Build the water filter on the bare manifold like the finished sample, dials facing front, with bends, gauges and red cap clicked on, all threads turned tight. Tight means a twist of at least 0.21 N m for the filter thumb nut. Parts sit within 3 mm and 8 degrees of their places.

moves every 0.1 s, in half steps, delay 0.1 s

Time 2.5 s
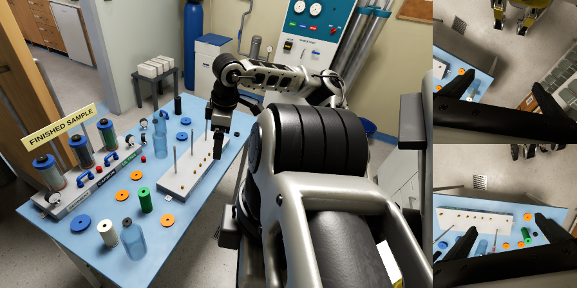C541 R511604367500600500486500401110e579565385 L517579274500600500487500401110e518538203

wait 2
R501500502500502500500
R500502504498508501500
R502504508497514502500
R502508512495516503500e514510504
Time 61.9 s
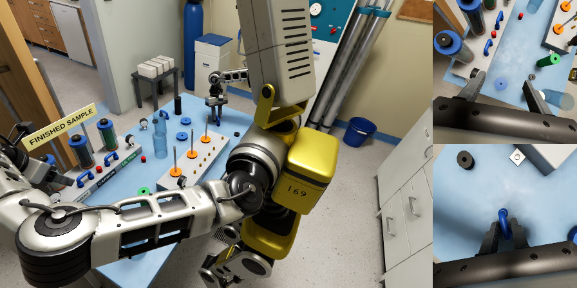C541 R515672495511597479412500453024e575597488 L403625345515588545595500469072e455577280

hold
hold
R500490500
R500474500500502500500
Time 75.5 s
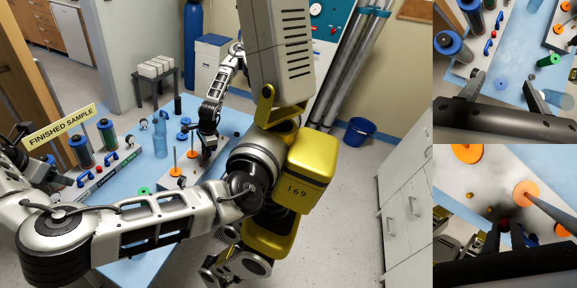C541 R502662412500600499461501592019e529578472 L403625345515588545595500469072e455577280

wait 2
R498504501
R498508501
R500510500
R500510500
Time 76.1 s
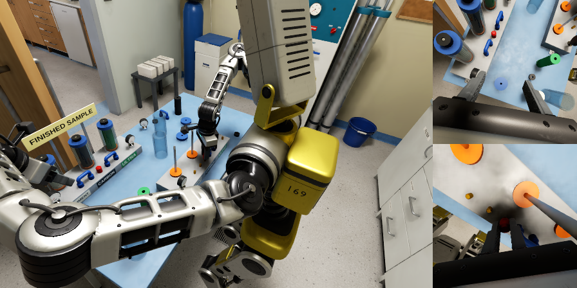C541 R502663412500600499461501592019e529579472 L403625345515588545595500469072e455577280

R500510500
R500508500
hold
R500502500
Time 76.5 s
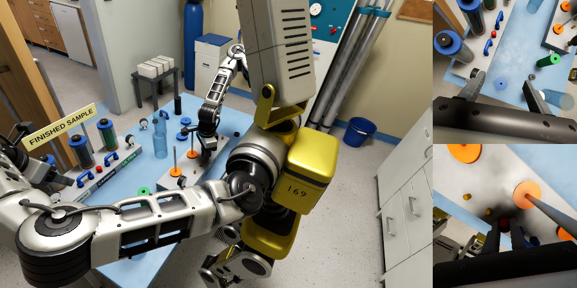C541 R502665412500600499461501592019e528580472 L403625345515588545595500469072e455577280

hold
hold
R500506500
R500512500
R500514500
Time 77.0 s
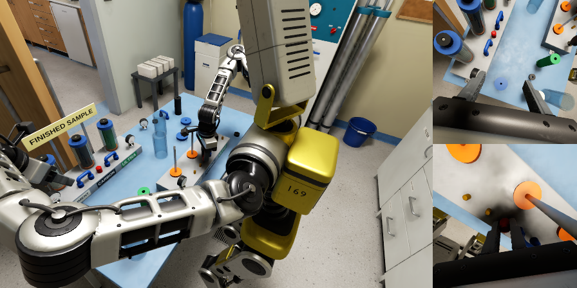C541 R502666412500600499461501592019e528581472 L403625345515588545595500469072e455577280

R500514500
R500520500
R500524500
R500524500
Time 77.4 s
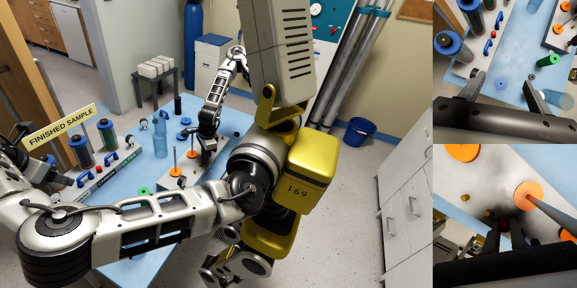C541 R502667412500600500461500592019e527581472 L403625345515588545595500469072e455577280

hold
hold
hold
R500514500
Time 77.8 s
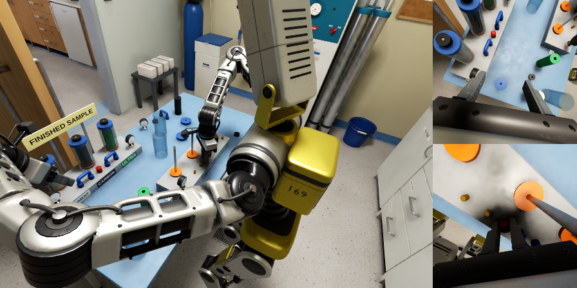C541 R502667412499600500461500592019e527581472 L403625345515588545595500469072e455577280

R500508500
R500502500
R500498500
R500494500
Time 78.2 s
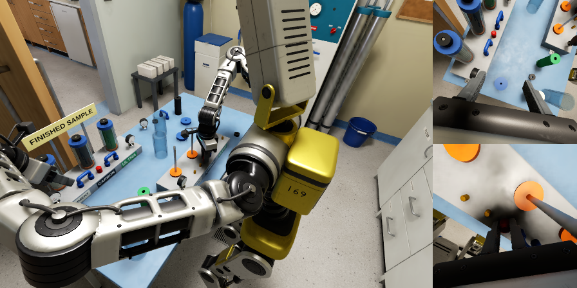C541 R502667412500600499461500592019e528581472 L403625345515588545595500469072e455577280

R500492500
hold
hold
R500500500
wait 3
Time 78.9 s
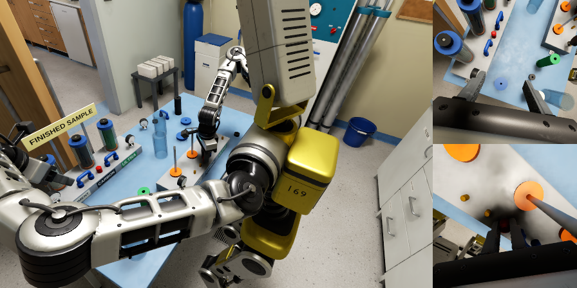C541 R502667412500600499461500592019e528581472 L403625345515588545595500469072e455577280

R500500500500500500500
hold
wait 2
R500500500500500500512
hold
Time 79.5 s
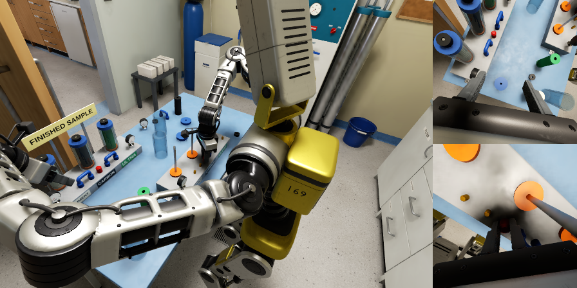C541 R502667412499600500461500592027e527581472 L403625345515588545595500469072e455577280

hold
hold
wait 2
R500480500
R500454500500502500500
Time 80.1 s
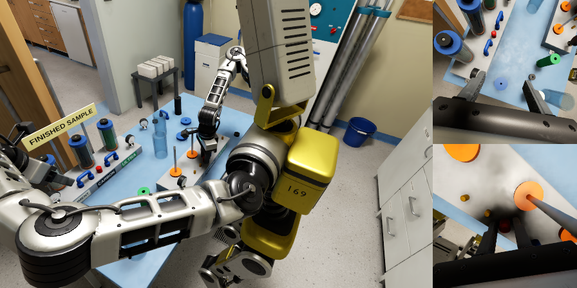C541 R501665412500600500461500592031e528580472 L403625345515588545595500469072e455577280

R499426498498508501500
R497406499499516503500
R498396501500520504500
R497396504497520504500e542446502
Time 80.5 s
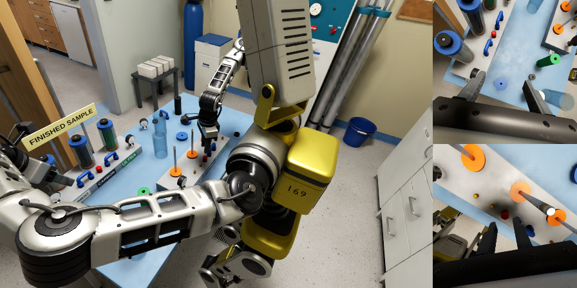C541 R501646412497600500471500596031e535570474 L403625345515588545595500469072e455577280

R490410515497518504500
R478430531499516503500
R460454556499518503500
R444472577498520505500
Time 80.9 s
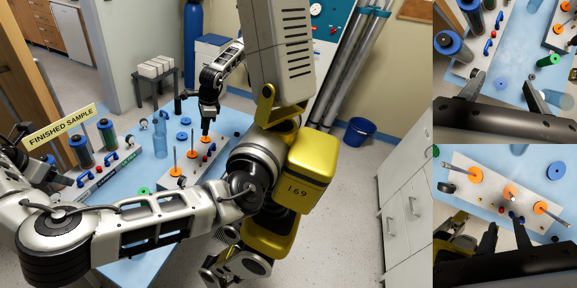C541 R496630419494600499484500599031e544565476 L403625345515588545595500469072e455577280

R439490589500520504500
R439502591500520504500
R436510591501520506500e509516509
R438516590501520506500e503514505
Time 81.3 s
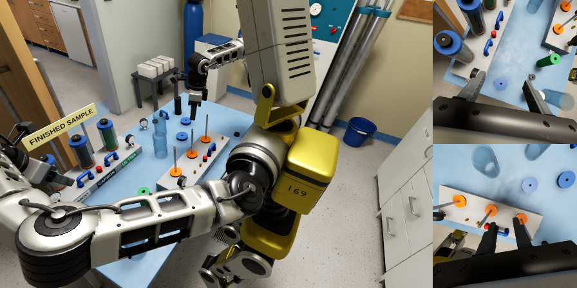C541 R483629439490600499500501600031e548569479 L403625345515588545595500469072e455577280

R437520588501520506500e494518506
R438526590501520506500e486520503
R439530589504520507500
R438532587504520507500
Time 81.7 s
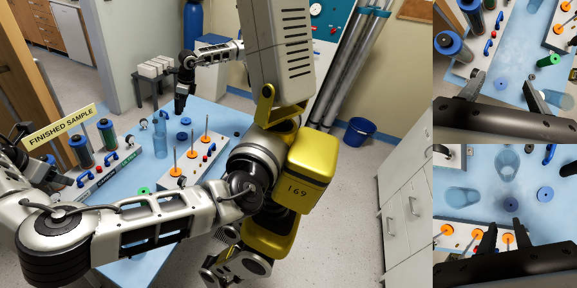C541 R470635459486599502515500599031e546574480 L403625345515588545595500469072e455577280

R438534587501522506500
R440538586501522506500
R441540583503520505500
R441544583504520507500
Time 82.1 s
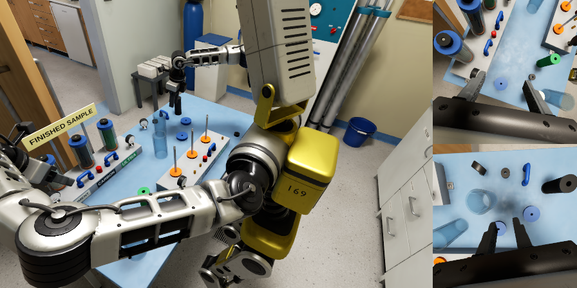C541 R457643478483598505531500595031e538580478 L403625345515588545595500469072e455577280

R442548580504520507500
R443554578503520505500
R448558570503520505500
R455560559504518507500
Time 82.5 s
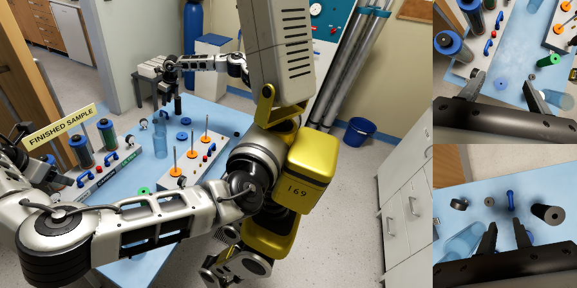C541 R446654496481598509545500589031e525590472 L403625345515588545595500469072e455577280

R469554538503512505500
R483546519502508503500
R491526505
R497510499
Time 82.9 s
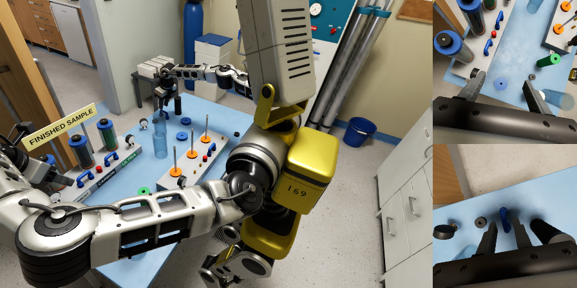C541 R442664501480597512551500586031e518598466 L403625345515588545595500469072e455577280

hold
hold
R497510499500502500500
R499520498
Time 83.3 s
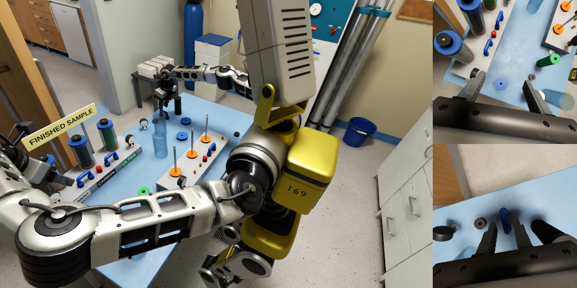C541 R442664501479597512552500586031e518599466 L403625345515588545595500469072e455577280

R498528497
R500530500500500500493
R499524498
R500518500
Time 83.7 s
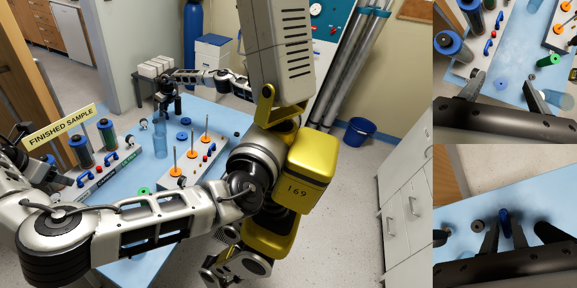C541 R441670501480597512552500585024e517603464 L403625345515588545595500469072e455577280

R500508500
hold
R500500500
hold
R500500500500500500476
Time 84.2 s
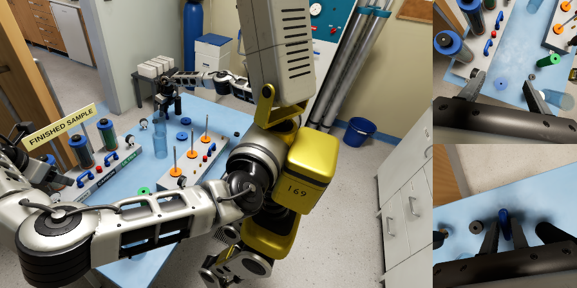C541 R441672501479597512552500585024e517603464 L403625345515588545595500469072e455577280

hold
hold
hold
R500498500
R500484500
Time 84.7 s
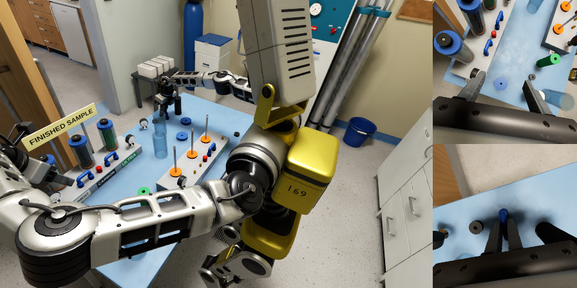C541 R441671501479597512552500585011e517603464 L403625345515588545595500469072e455577280

R500464500500496500500
R500432500500486500500
R500410496500476500500
R507402484500472500500
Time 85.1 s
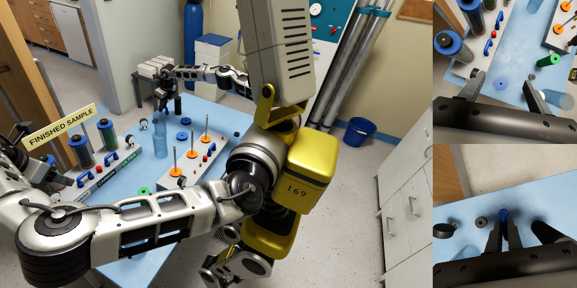C541 R441658501478597510543500590011e520595468 L403625345515588545595500469072e455577280

R515408469500470500500
R526418449500470500500e549438535
R536430429499470498500
R542442419499470498500
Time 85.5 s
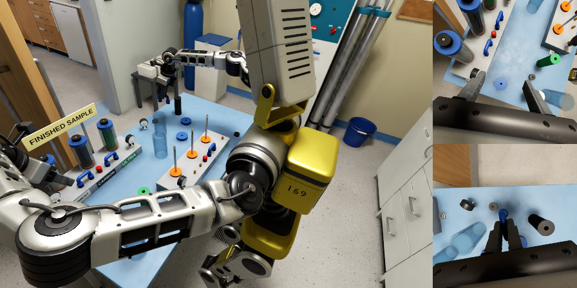C541 R447640490476597506522499598011e531582475 L403625345515588545595500469072e455577280

R544450414497470499500
R546456410497470499500
R547462408499468498500
R549468407500468500500
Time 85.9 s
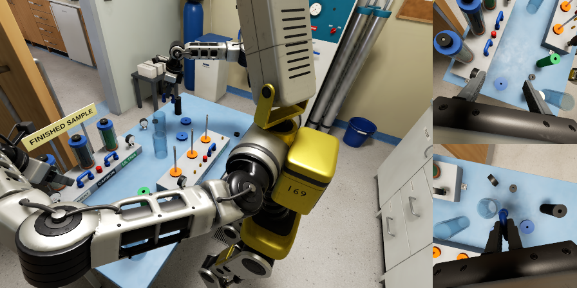C541 R456629471476597500498499600011e541576479 L403625345515588545595500469072e455577280

R548470405500470500500
R549474404499470498500e522478502
R549478404499470498500e518478499
R549480404497470499500e510484497
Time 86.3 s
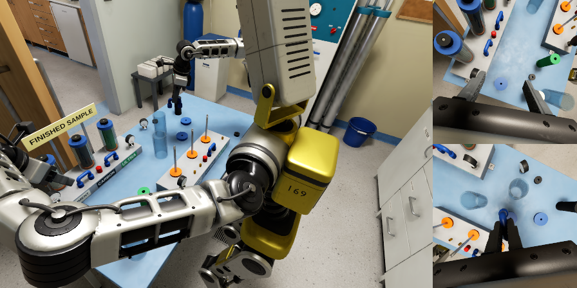C541 R467623450476597495475499597011e547571480 L403625345515588545595500469072e455577280

R549484404497468499500e504486495
R550488401499468498500
R550492401499470498500
R551498403499470498500
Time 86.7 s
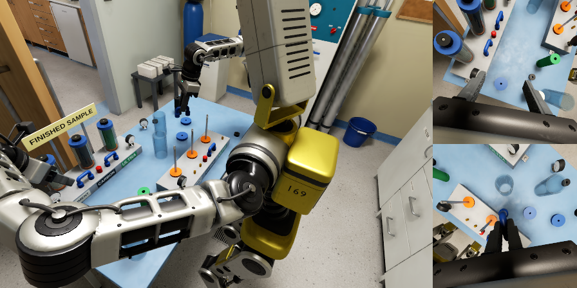C541 R478621428479597489453499588011e547568478 L403625345515588545595500469072e455577280

R551504403497470499500
R552512405497468499500
R550522408500470500500e465486478
R541540422500472500500e462492477
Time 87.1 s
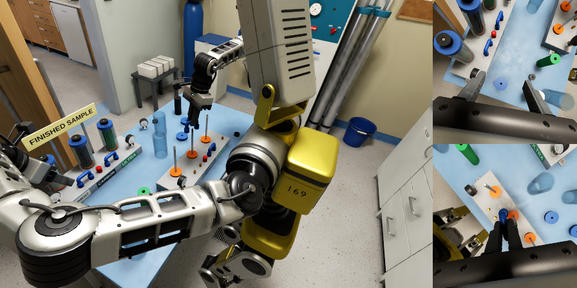C541 R489623407482597485434499575011e541565474 L403625345515588545595500469072e455577280

R532558439499472498500
R519576464499472498500
R508590486498472501500
R503600496498472501500
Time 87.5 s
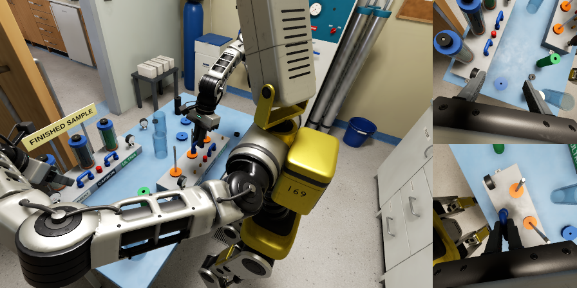C541 R494639398486597481419500559011e532571472 L403625345515588545595500469072e455577280

R502598499500474500500e473554501
R500574500500480500500e480538497
R501546502500488500500e490522499
R501522502
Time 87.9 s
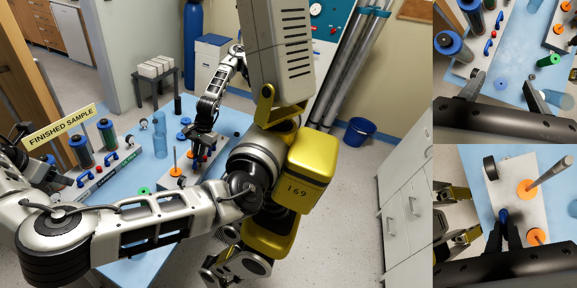C541 R494656398489597479411500546011e528580473 L403625345515588545595500469072e455577280

hold
R500500500
hold
R500500500
R500504500
R500508500
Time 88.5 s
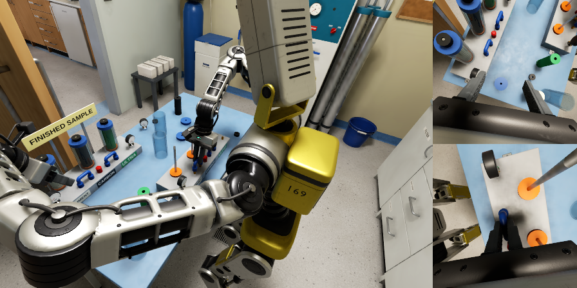C541 R494657398489597479411500546011e528581472 L403625345515588545595500469072e455577280

R500508500
R500508500
R500510500
R500510500
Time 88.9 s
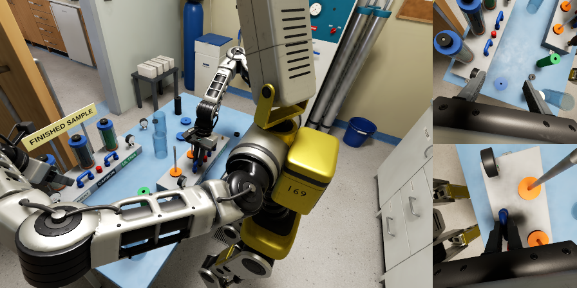C541 R494659398489597478411500546011e527582472 L403625345515588545595500469072e455577280

hold
hold
R500510500
R500516500
